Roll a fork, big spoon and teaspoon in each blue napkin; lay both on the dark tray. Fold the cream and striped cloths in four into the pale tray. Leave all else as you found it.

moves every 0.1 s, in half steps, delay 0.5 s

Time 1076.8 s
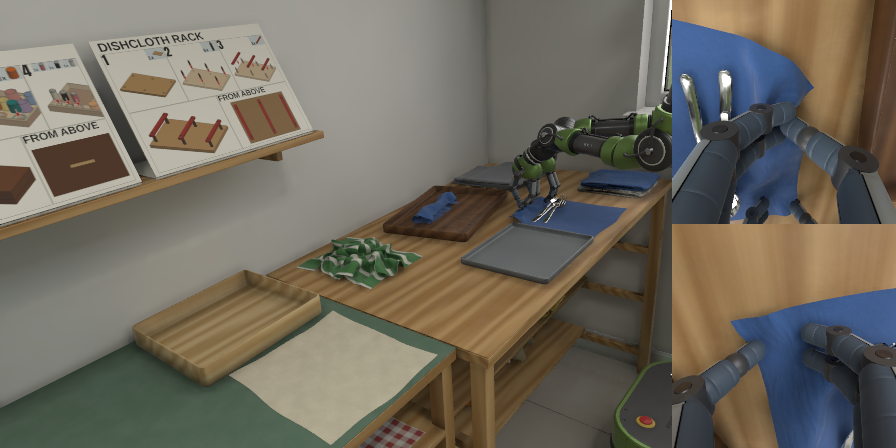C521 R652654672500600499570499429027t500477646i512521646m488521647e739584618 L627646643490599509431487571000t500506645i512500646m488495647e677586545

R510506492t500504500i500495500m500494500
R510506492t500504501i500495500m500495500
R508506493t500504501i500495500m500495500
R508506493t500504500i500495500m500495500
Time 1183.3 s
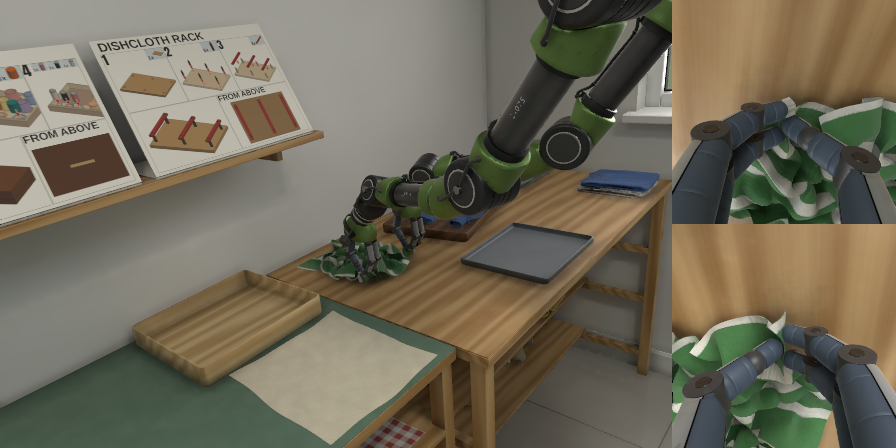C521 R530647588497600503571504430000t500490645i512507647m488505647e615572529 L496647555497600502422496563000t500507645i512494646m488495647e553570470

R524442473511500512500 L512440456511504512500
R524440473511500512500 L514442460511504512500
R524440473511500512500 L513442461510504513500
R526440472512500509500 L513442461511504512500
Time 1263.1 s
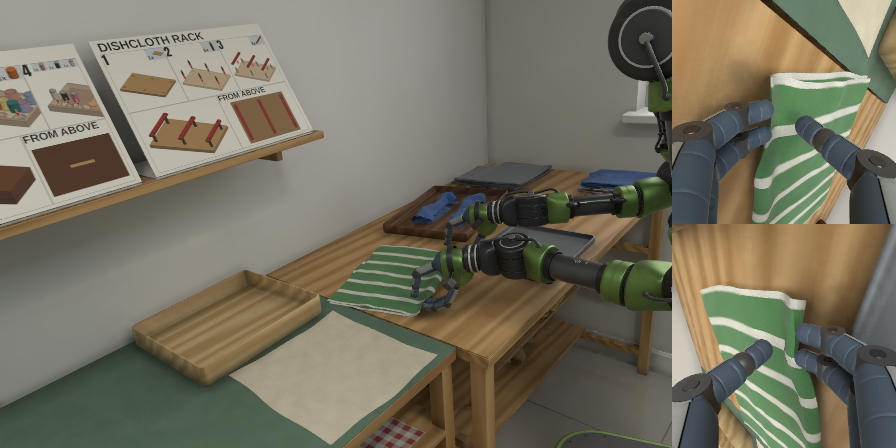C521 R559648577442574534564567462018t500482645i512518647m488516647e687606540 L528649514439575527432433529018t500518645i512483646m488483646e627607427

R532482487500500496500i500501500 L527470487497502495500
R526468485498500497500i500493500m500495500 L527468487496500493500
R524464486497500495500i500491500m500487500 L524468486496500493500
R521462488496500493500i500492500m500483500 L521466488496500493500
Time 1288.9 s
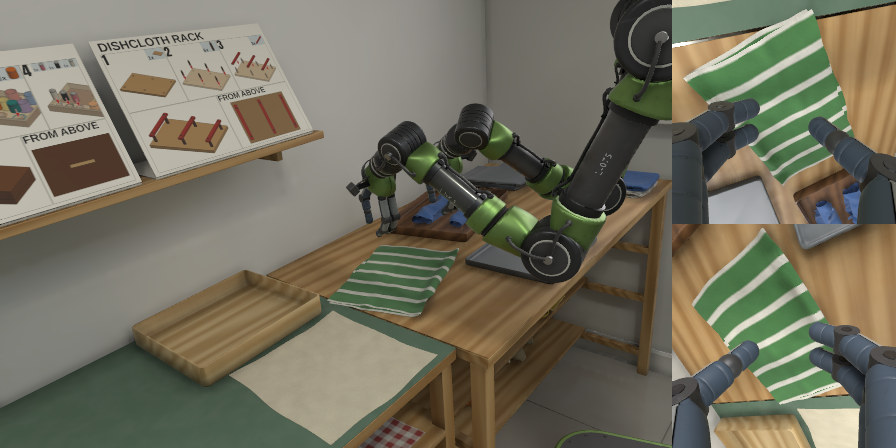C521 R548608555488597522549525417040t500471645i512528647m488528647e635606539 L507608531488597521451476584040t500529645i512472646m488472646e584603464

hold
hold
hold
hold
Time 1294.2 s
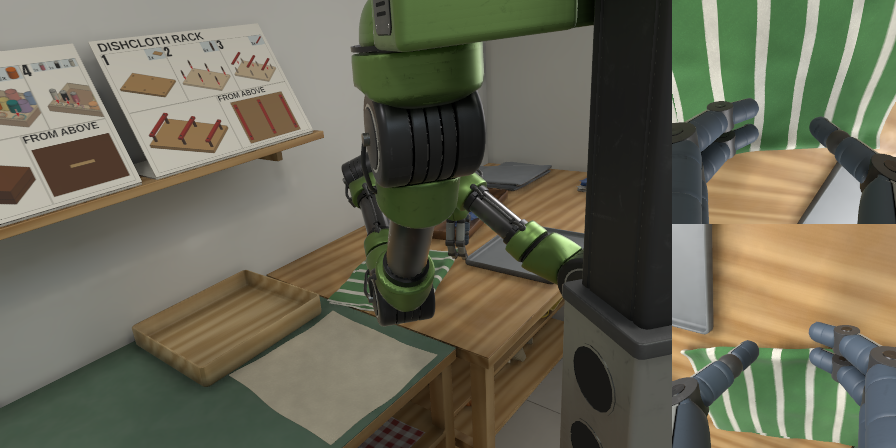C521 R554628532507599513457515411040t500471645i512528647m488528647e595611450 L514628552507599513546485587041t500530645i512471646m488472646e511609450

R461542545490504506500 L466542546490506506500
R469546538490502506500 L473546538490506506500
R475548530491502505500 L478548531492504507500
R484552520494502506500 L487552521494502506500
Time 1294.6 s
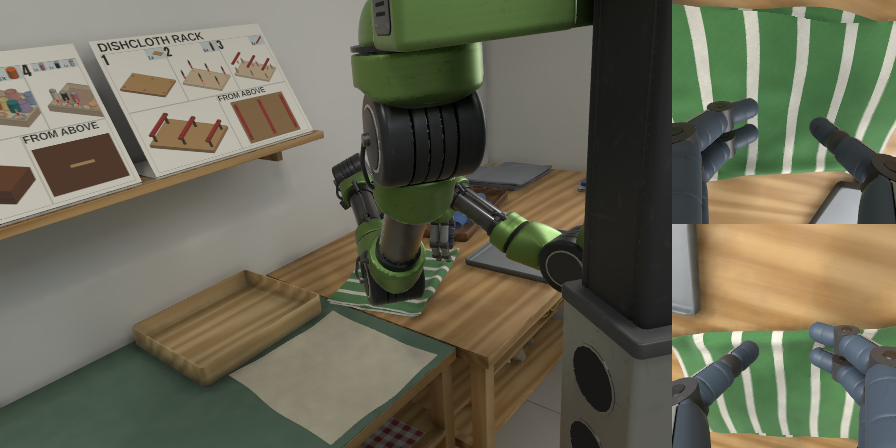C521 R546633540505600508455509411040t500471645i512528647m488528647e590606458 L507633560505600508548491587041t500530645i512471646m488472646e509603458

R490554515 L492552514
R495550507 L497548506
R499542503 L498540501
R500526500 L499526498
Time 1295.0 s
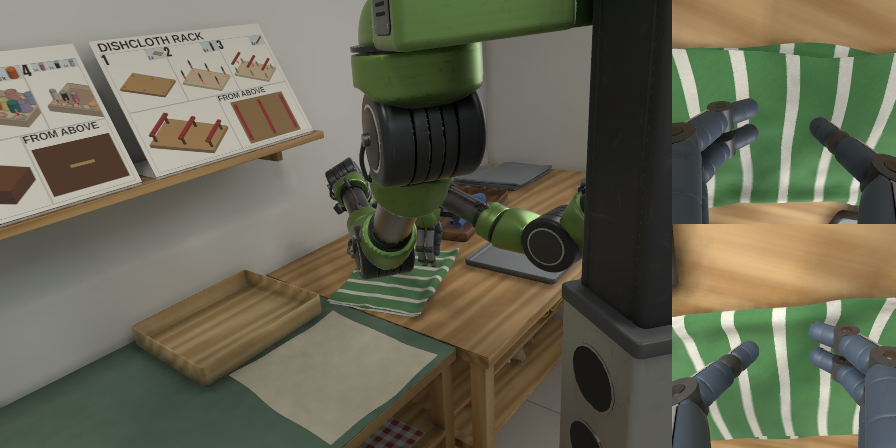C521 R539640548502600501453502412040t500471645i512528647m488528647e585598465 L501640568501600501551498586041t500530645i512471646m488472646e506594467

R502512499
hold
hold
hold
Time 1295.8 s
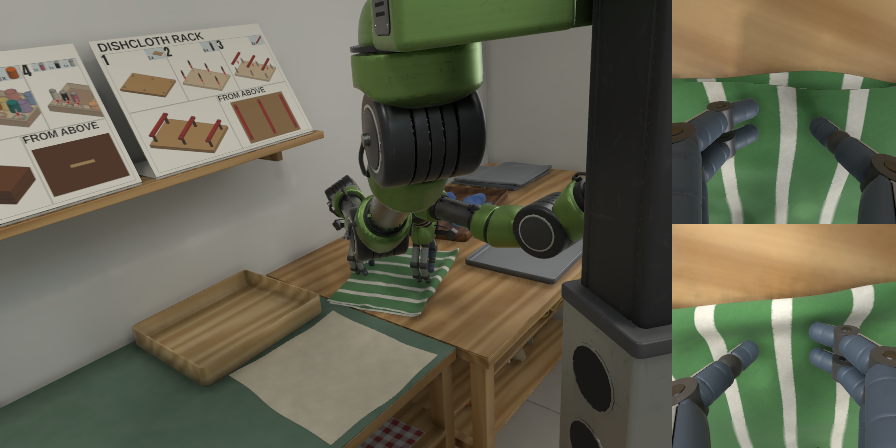C521 R536652551499600499453498412040t500471645i512528647m488528647e583594469 L498652571499600498552502585041t500530645i512471646m488472646e505589472

hold
hold
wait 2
L503500496
R503502496 L503502496
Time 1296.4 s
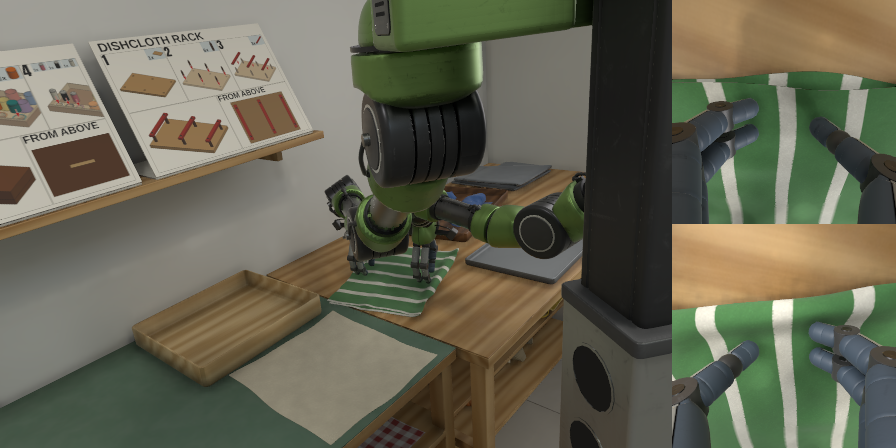C521 R537652551499600499453499412040t500471645i512528647m488528647e583594469 L498652572499600498552502585041t500530645i512471646m488472646e505588472

R503504496 L503506496
R503508498 L501506497
R502508499 L501506497
R502508499 L501506497
R502508499 L503508496
R501508497i500501500 L503510496
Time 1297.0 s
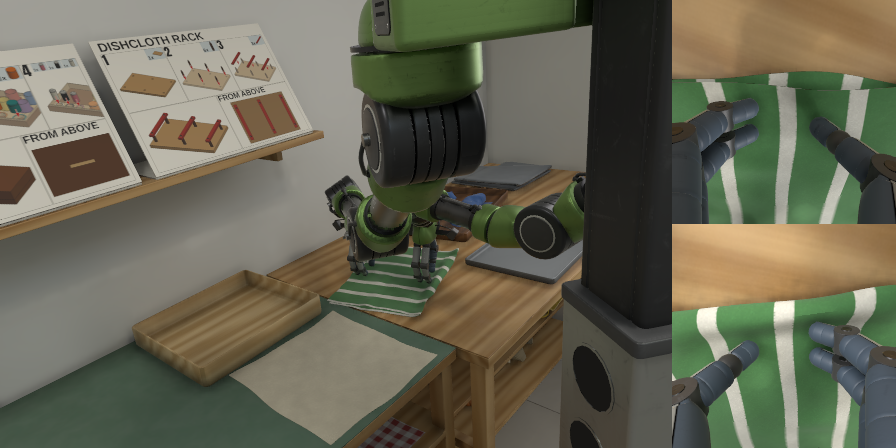C521 R537652551499600499452498412040t500471645i512528647m488528647e584594469 L498653572499600498552502585041t500530645i512471646m488472646e505588472

Li500500501
Rm500501500
Ri500502500 Lt500500501m500499501
hold
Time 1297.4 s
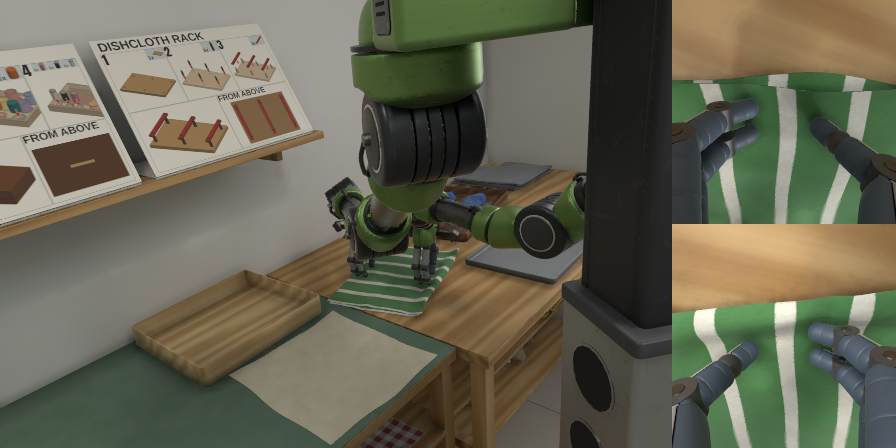C521 R537654551499600499453498412040t500471645i512528647m488528647e583594469 L498653572499600499552502585041t500530645i512471646m488472646e505588472

hold
Li500501501
Rt500503500i500498500m500498500 Lt500497500i500504500m500504500
Rt500504500i500496500m500496500 L502508495t500495500i500505500m500505500
Rt500504500 Lt500495500i500505500m500506500
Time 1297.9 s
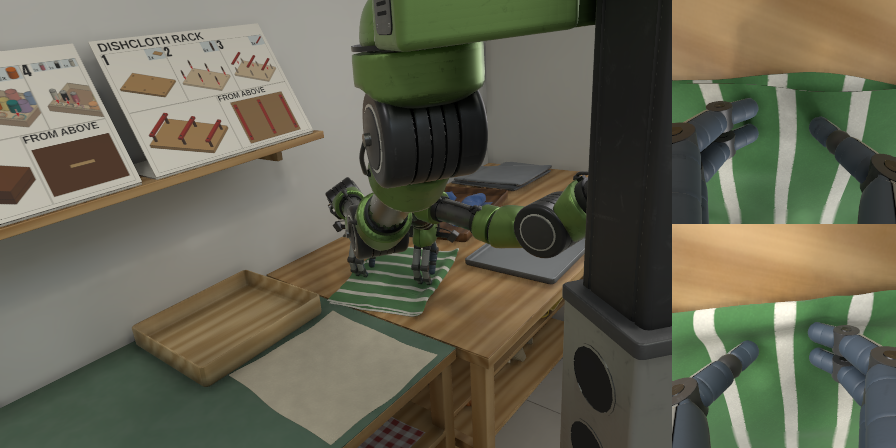C521 R537654551499600499453499412040t500471645i512528646m488528646e583594469 L499653572499600499552502585041t500529645i512471646m488471646e505588473

R502508499t500504500i500496500m500496500 Lt500495500i500505500m500505500
Rt500504500i500496500m500496500 Lt500495500i500505500m500506500
R503506498t500504500m500496500 Lt500495500i500505500m500506500
Rt500504500i500496500m500496500 Lt500494500i500505500m500506500
Rt500504500m500496500 Lt500494500i500505500m500506500
Rt500504500i500496500m500496500 Lt500496499i500505500m500506499
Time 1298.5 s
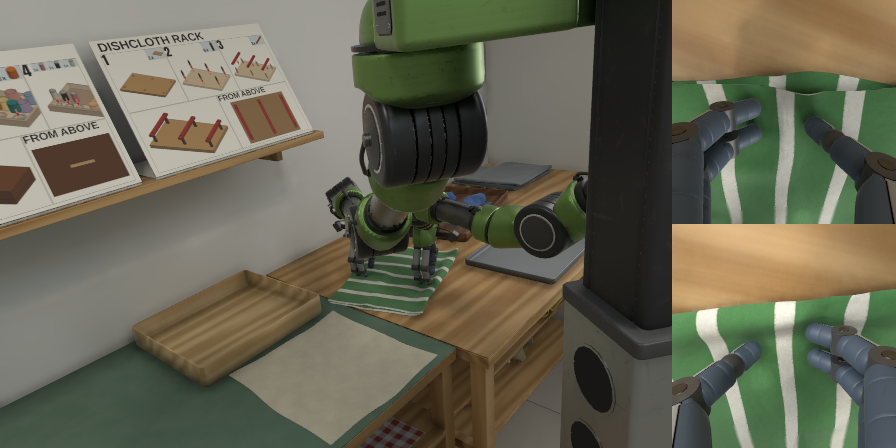C521 R537654551499600499453499412035t500474645i512525646m488526646e583594469 L498653572499600499552502585034t500525646i512474646m488475647e505588473

R503508496t500504500i500496500m500496500 Lt500499499i500505500m500506499
Rt500504500i500496500m500496500 Li500505500m500506499
Rt500504500i500496500m500496500 Li500505500m500505500
Rt500499500i500496500m500496500 Li500505500m500505500
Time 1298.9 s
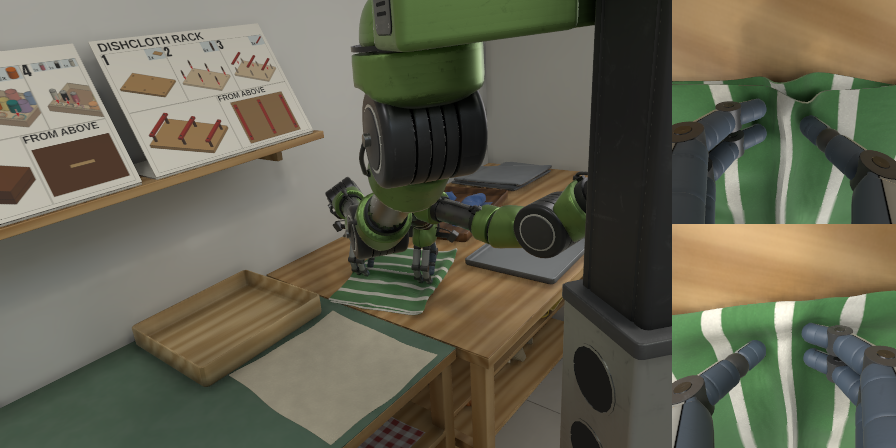C521 R537654551499600499453499412028t500477645i512522646m488523646e583594469 L498653572499600499552502585026t500521646i512478646m488479647e505588473

Rt500499500i500496500m500496500 Li500505500m500505500
R503508496i500496500m500496500 Li500505500m500505500
Ri500496500m500496500 Li500505500m500505500
Ri500495500m500495500 Li500505500m500505500
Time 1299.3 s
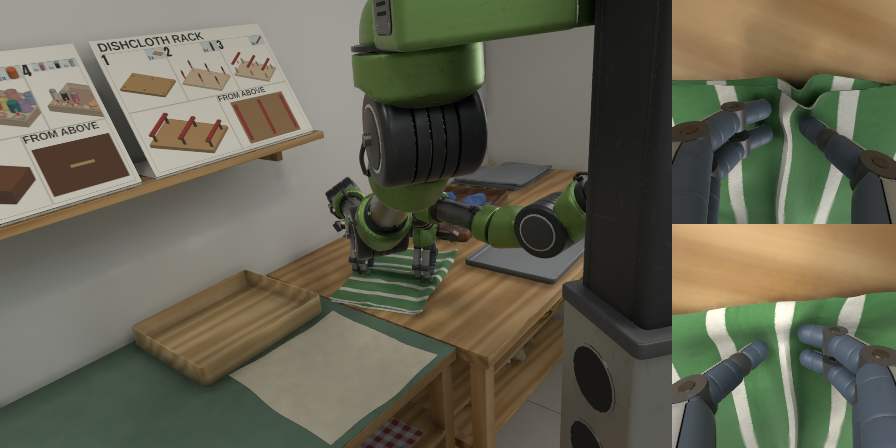C521 R537654551499600499453499412023t500479645i512519646m488519646e583594469 L498653572499600499552502585021t500521646i512481646m488485646e505588473

R503506498i500495500 Lm500505500
Ri500495500m500495500 Li500504500m500506500
Ri500495500m500495500 Li500504500m500506500
Ri500495500m500495500 Li500504500m500506500
R504508500i500494500m500495500 Li500504501m500506500
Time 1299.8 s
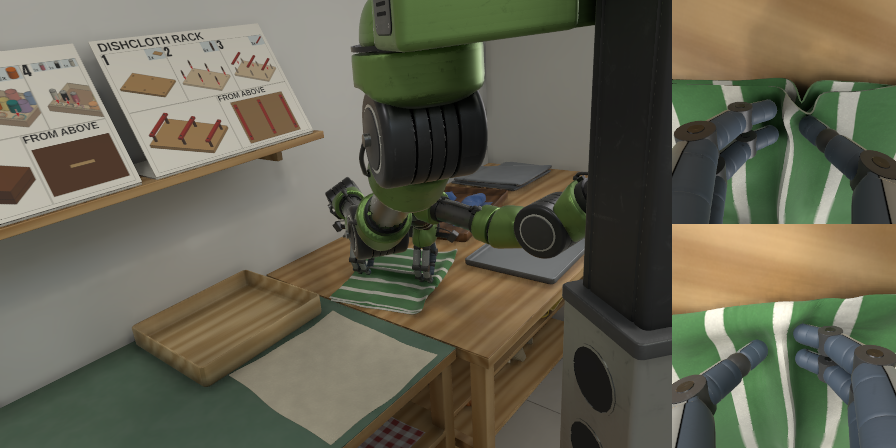C521 R537654551499600499453499412021t500478645i512516647m488516646e583594469 L498653572499600499552502585016t500521646i512486646m488489647e505588473

Ri500494500m500494500 Li500504501m500500499
R504508500i500494500m500494500 Li500504500m500499500
Ri500494500m500494500 Li500505500
Ri500494500m500494500 Lt500497499i500502499m500502499
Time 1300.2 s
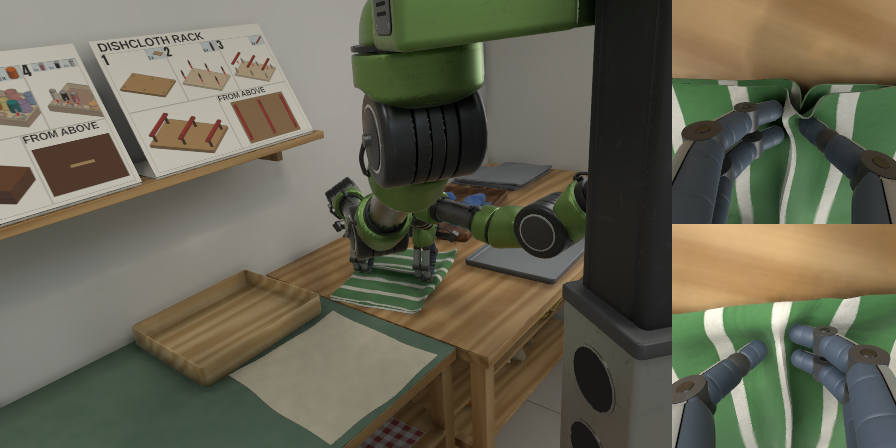C521 R537653551499600499453499412017t500478646i512512647m488512647e583594469 L498653572499600499552502585012t500521645i512490646m488494647e505588473

R503506498i500494500m500494500 Lt500489497i500507497m500508497
Rt500508497i500494497m500494497 Lt500482493i500512494m500513494
Rt500517494i500489494m500489494 L501508497t500480491i500514493m500514492
Rt500523490i500486491m500485491 Lm500514493
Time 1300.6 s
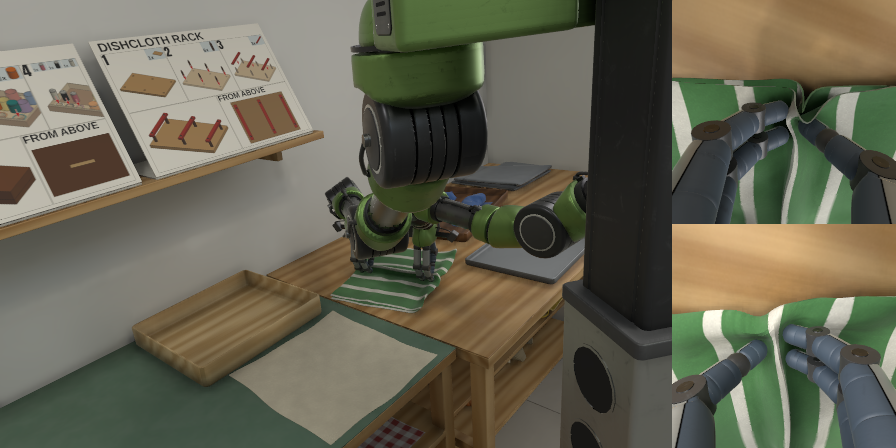C521 R537653551499600499453498412013t500478646i512507647m488507647e583594469 L498653572499600499552502585007t500521645i512495646m488497646e505588473

R503504498t500519492i500488493 L502508495
R503506498
hold
Lm500513493
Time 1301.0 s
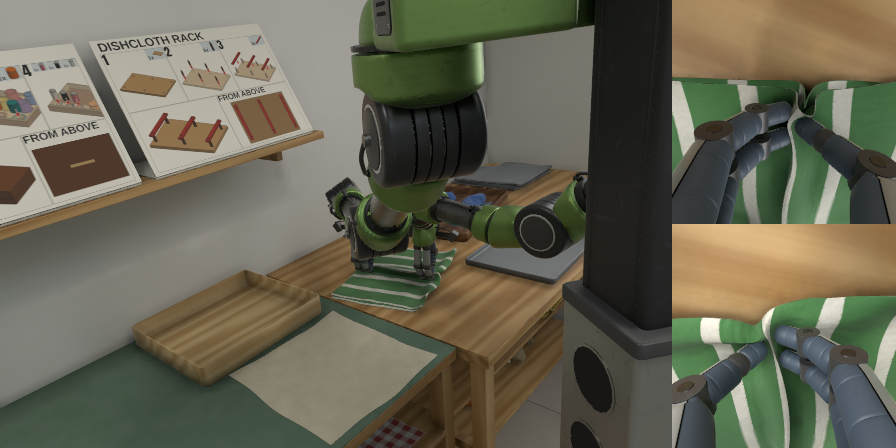C521 R537653551499600499453498412005t500479645i512501646m488502647e583594469 L499654572499600499552501585001t500517644i512498645m488500645e505588473

R503508498
hold
hold
R503506496
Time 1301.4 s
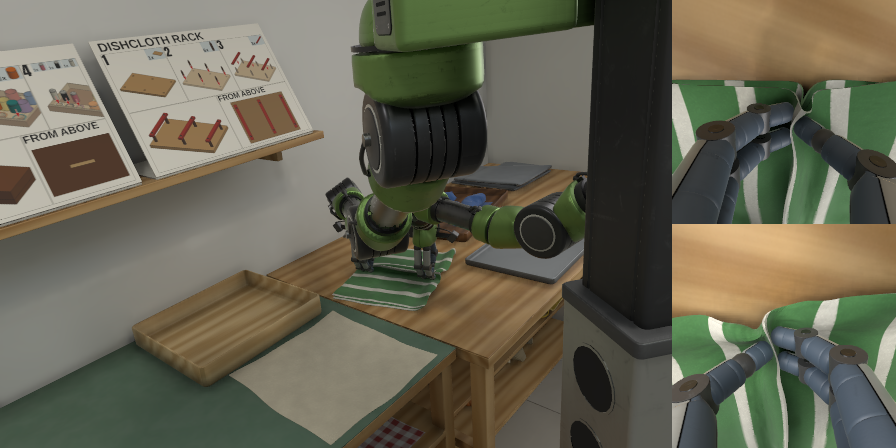C521 R537654551499600499453499412000t500483644i512499645m488500645e583594469 L499654572499600499552501585000t500516644i512499645m488501645e505588473

hold
L502510495
R501508497
hold
hold
L502508495
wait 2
R502506499 L503510494
hold
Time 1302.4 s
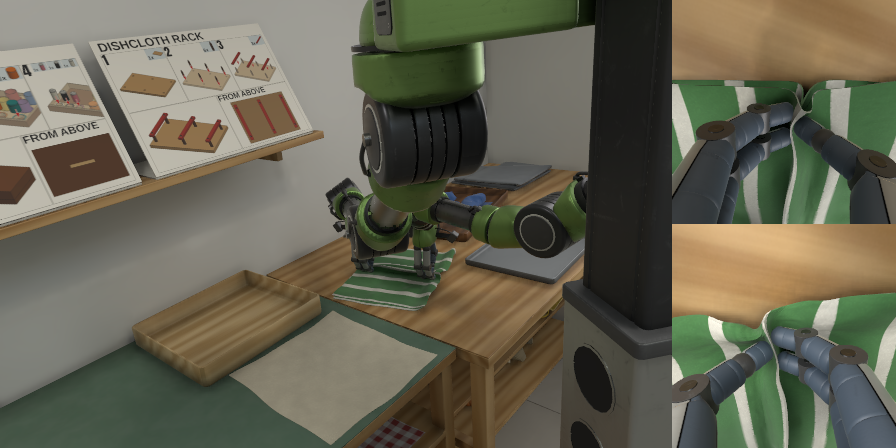C521 R537654551499600499453499412000t500483644i512499645m488500645e583594469 L499654572499600499552501585000t500516644i512499645m488501645e505588473

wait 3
R501508497
L503508494
R501506497
hold
hold
R501500497 L503502494
R501492497 L503494494
R501478497 L503482494
R502464499 L502468495
R501452497 L503454496
R503448496 L503448496501500497500
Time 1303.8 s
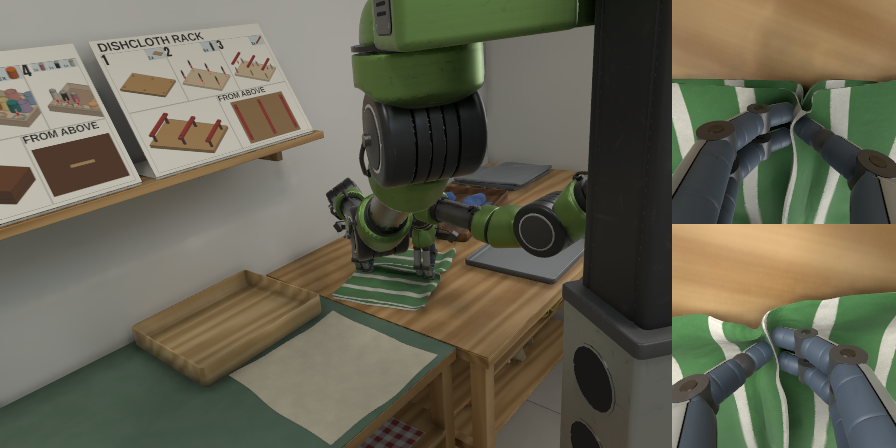C521 R537654552499600499453499412000t500483644i512499645m488500645e583593469 L499654572499600499552501585000t500516644i512499645m488501645e505588472

R503446496502500499500 L503446496
R503446498 L503448496
R503448498503498498500 L504446495502500499500
R505448497 L504446495503500498500
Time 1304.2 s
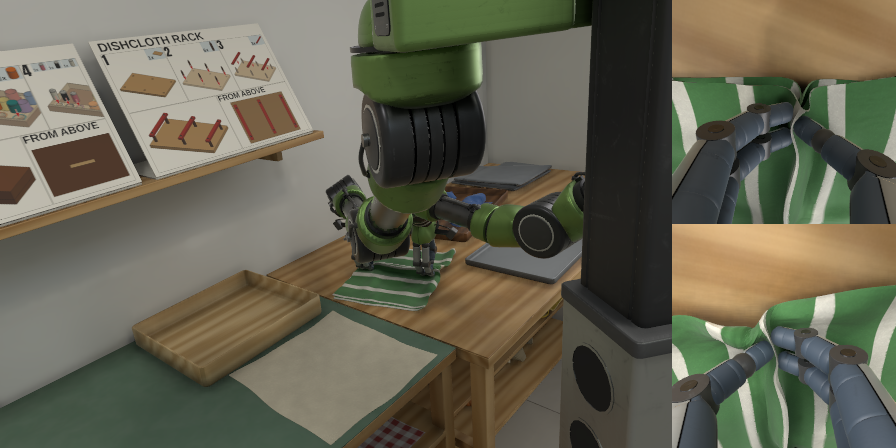C521 R537651552499600499453499412000t500483644i512499645m488500645e583594469 L499651572499600498552502585000t500516644i512499645m488501645e505589472

R506446494503500498500 L504446495
R506446494503500498500 L504446495503500498500
R506446494505500497500 L506446494503500498500
R506448494505500497500 L508446493505500497500
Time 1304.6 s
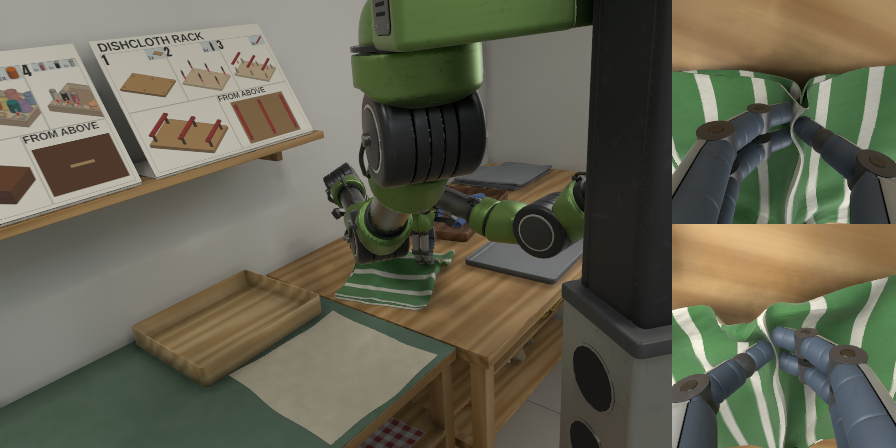C521 R537643551500600499453499412000t500483644i512499645m488500645e583594469 L499643571500600499552501585000t500516644i512499645m488501645e505590471

R510448492507500496500 L509448491507498496500
R511448491507498496500 L510446490509498495500
R513448490509498495500 L510448490509498495500
R512448489509498495500 L511448487509498495500
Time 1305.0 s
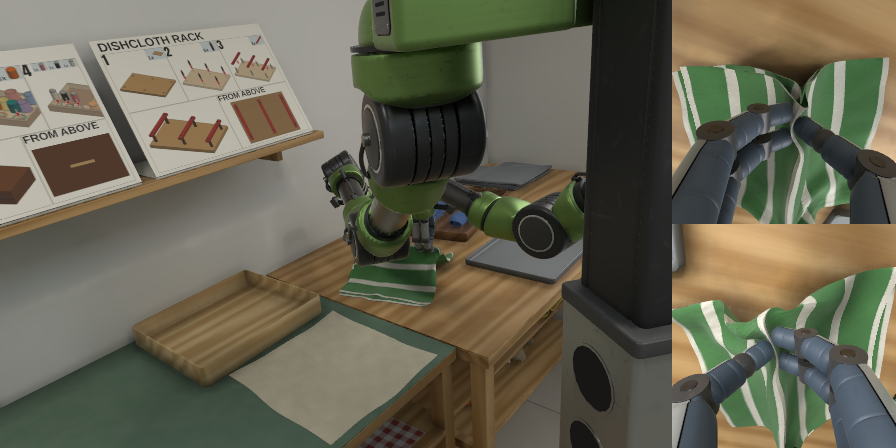C521 R537634551501600501453502412000t500483644i512499645m488500645e583594469 L500634571501600501552499585000t500516644i512499645m488501645e505590471

R514450488509498495500 L513450486509498495500
R516450487509496495500 L512450484509496495500
R516452487510496494500 L514450483508496493500
R516452487510494494500 L512452480510494494500
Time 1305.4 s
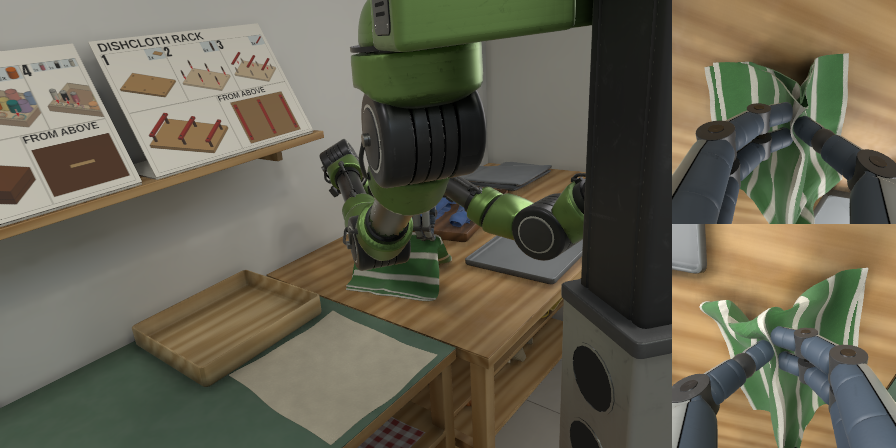C521 R538626550503600505453506412000t500483644i512499645m488500645e582594468 L501626570503600505552494585000t500516644i512499645m488501645e505592469

R516454487510494494500 L512454477510494494500
R517458486509494495500 L512458477509494495500
R516464487509496495500 L512464480507496496500
R512472489 L509472483505498497500
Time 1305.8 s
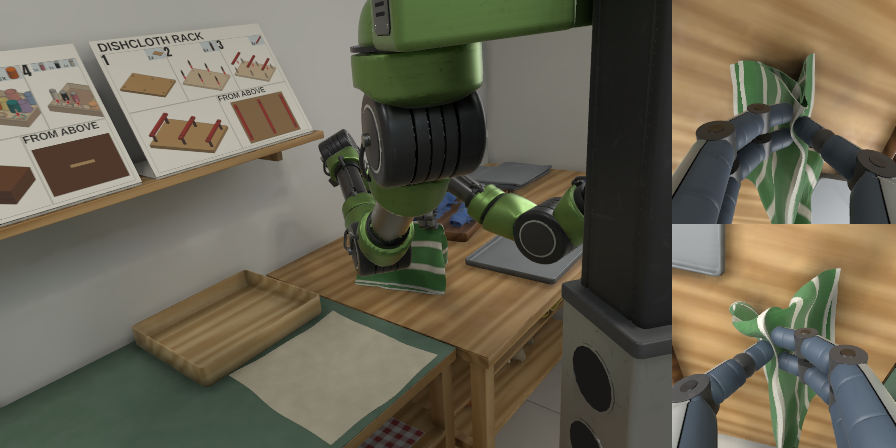C521 R540618549505599510455511411000t500483644i512499645m488500645e582595466 L502618568506599510550488586000t500516644i512499645m488501645e505594468

R508482493503498498500 L506480490503498498500
L503488494
hold
hold
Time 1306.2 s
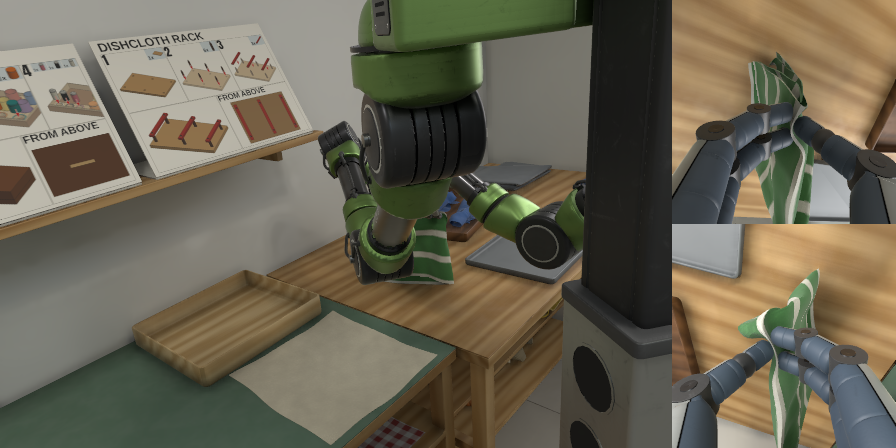C521 R543611547508598516458518411000t500483644i512499645m488500645e583597465 L504611565509598515547482587000t500516644i512499645m488501645e506597465

hold
hold
hold
L505498497
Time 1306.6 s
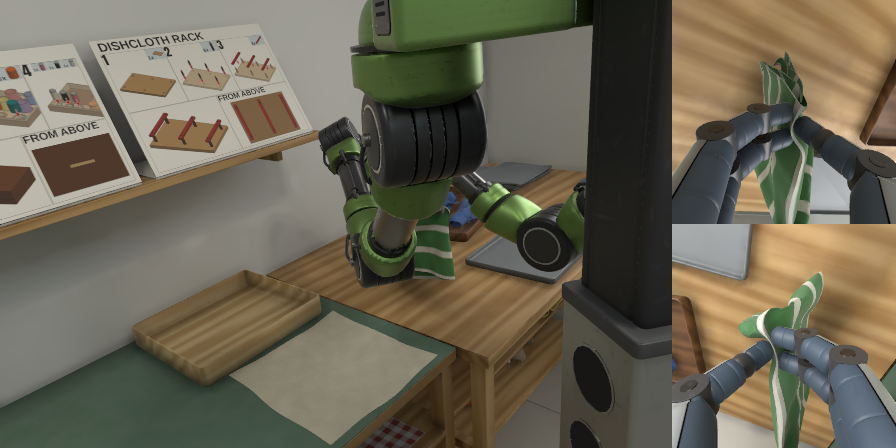C521 R544608546509598518460520411000t500483644i512499645m488500645e583598464 L505608564510598517546480587000t500516644i512499645m488501645e506598464

hold
L506498499
hold
hold
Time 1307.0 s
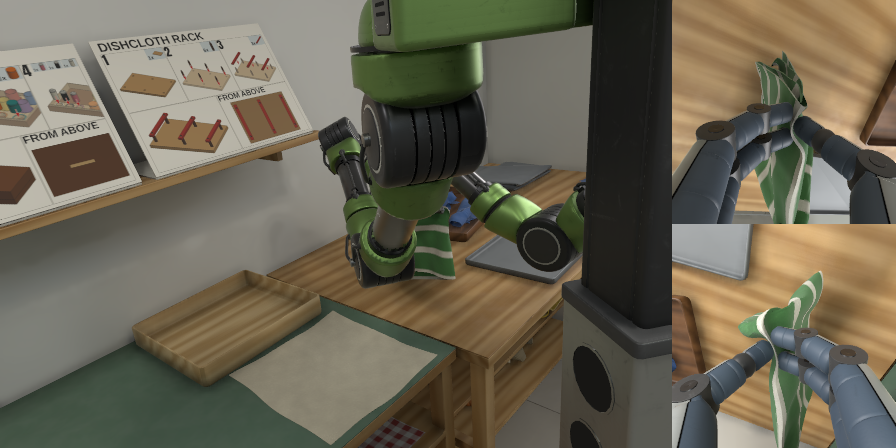C521 R544608546509598518460520411000t500483644i512499645m488500645e583598464 L505608564510598517546480587000t500516644i512499645m488501645e506598464

hold
hold
hold
hold
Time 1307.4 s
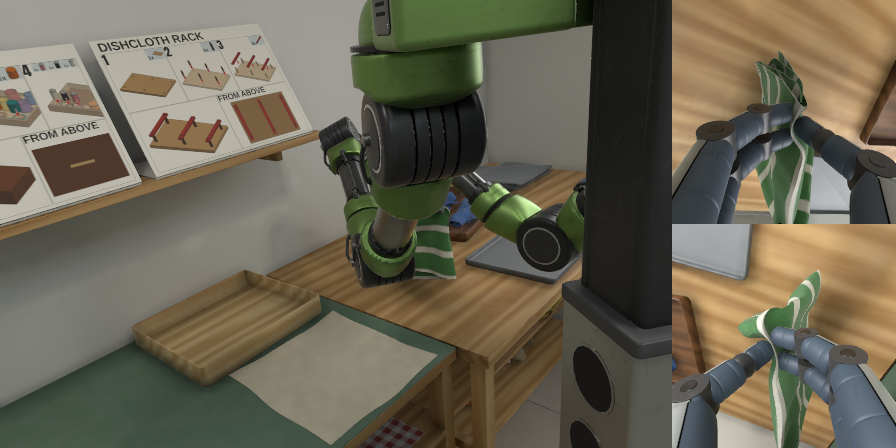C521 R544608546509598518460520411000t500483644i512499645m488500645e583598464 L505608564510598517546480587000t500516644i512499645m488501645e506598464

hold
hold
hold
R508494493504498500500 L507492492503498498500
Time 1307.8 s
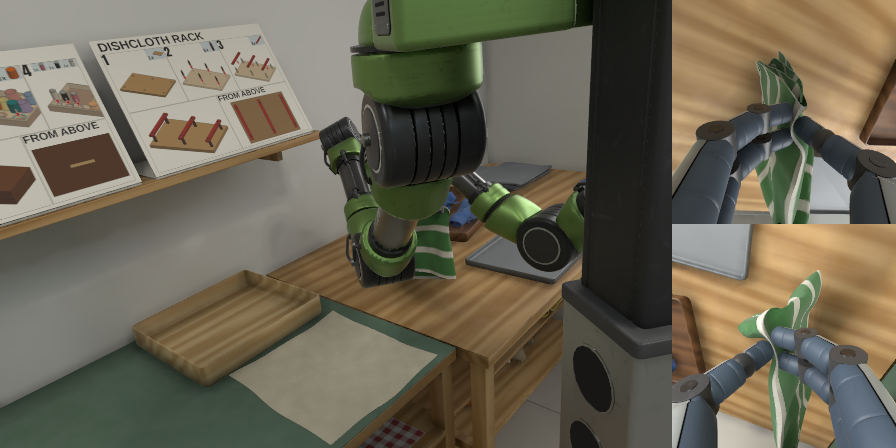C521 R544608547509598518460520411000t500483644i512499645m488500645e583598464 L505608564510598517546480587000t500516644i512499645m488501645e506598464

R516488489508496498500 L512488484507498496500
R527482483511492496500 L520480475511494496500
R534478479515490494500 L525476468515492494500
R540476478517488493500 L531472462517490493500
R545474475519488494500 L534474458518490492500
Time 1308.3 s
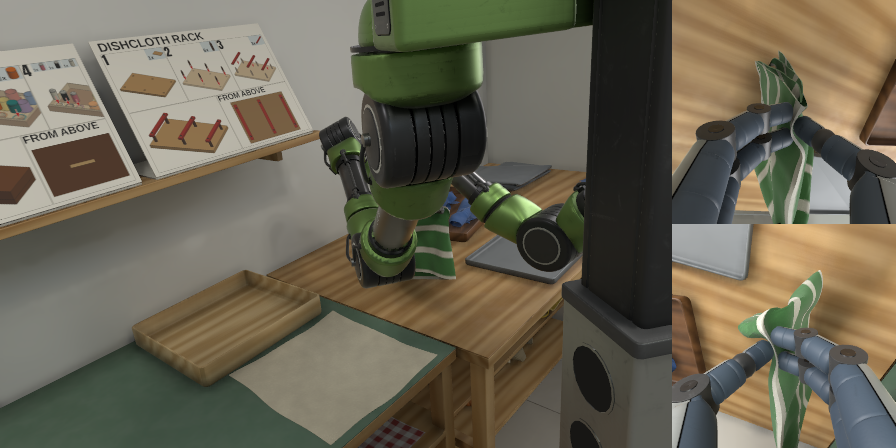C521 R544608547509598518460520411000t500483644i512499645m488500645e583598464 L505608564510598517546480587000t500516644i512499645m488501645e506598464

R546476476519486494500 L537476456518490492500
R548478475519486494500 L537476456520488491500
R549480477521484493500 L538478453520488491500
R549482477521484493500 L538480453520486491500
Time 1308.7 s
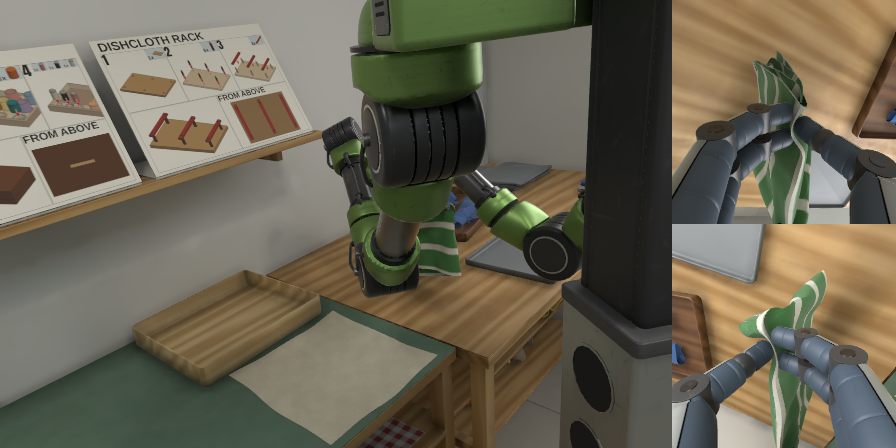C521 R547606544510596525464527411000t500483644i512499645m488500645e585601461 L508606561512596524542473587000t500516644i512499645m488501645e507601460

R548484480522482495500 L540482453519486494500
R548484480520482495500 L541484454519486494500
R547486481519482496500 L542486456519486494500
R543488483518484495500 L538490458518486495500
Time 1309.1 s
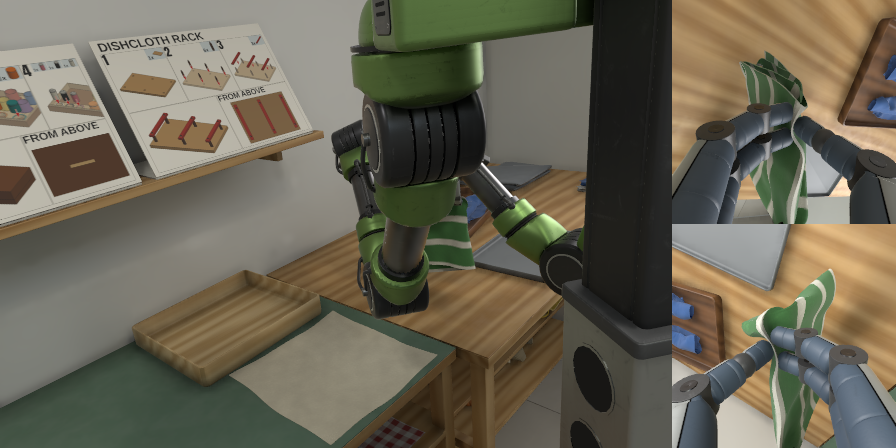C521 R554602541511593536472537412000t500483644i512499645m488500645e590607455 L514602554514593535535462586000t500516644i512499645m488501645e510608452

R536492487516486496500 L532492464515488494500
R528494489512488498500 L525494470511490496500
hold
R509498495504496500500 L509498491
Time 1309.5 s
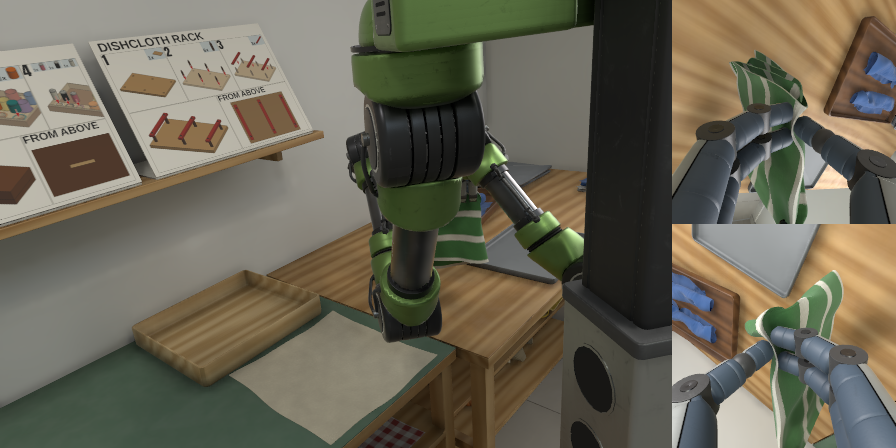C521 R562599538509588547482548414000t500483644i512499645m488500645e597613448 L520599547515588546527452583000t500516644i512499645m488501645e513614443

hold
hold
L501498497
hold
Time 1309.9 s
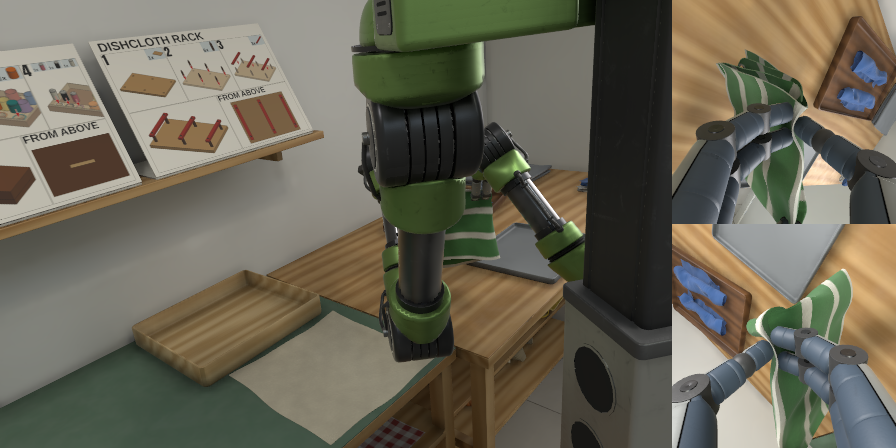C521 R568598537507583555489555417000t500483644i512499645m488500645e604617442 L525598542514583554520444581000t500516644i512499645m488501645e516618434

hold
hold
hold
R502498499
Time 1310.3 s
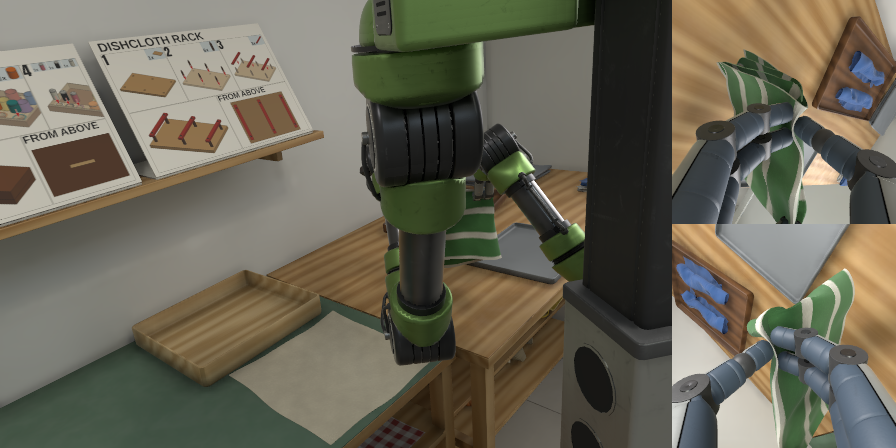C521 R568598537506583556490556418000t500483644i512499645m488500645e605618441 L526598542513583554520444580000t500516644i512499645m488501645e517618432

hold
B500500503
B500499512
B501499526
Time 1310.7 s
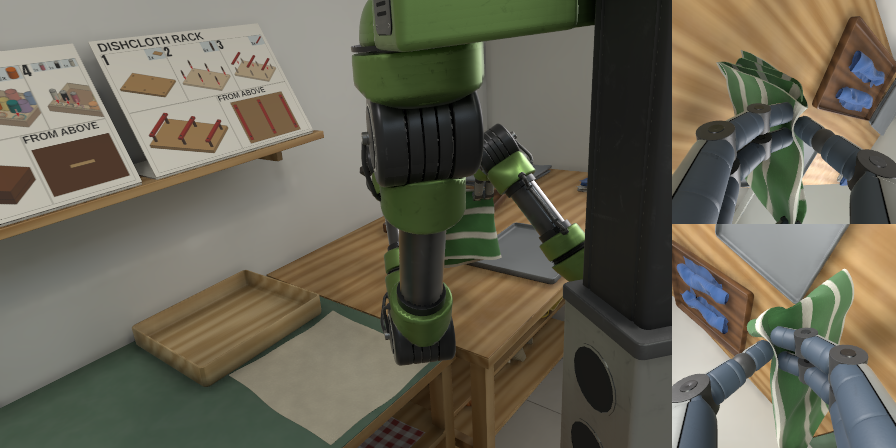C521 R568598536506583556490556418000t500483644i512499645m488500645e605618441 L525598542514583554520444580000t500516644i512499645m488501645e517618432

B501499541
B501498554
B501498564
B502498571
